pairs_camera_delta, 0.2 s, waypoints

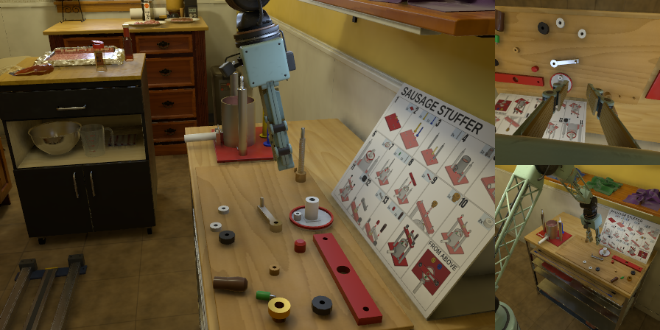R 74 -25 968, 22 91 35, -9 -33 94, 50. Base. Camera 1378, -1 -91 -41

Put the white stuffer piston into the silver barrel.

position x=+34 y=+23 z=-33 rotation rx=+3.0 ry=+13.7 rz=+8.0 | base forward=+0 left=+0 turn_left=+0.0
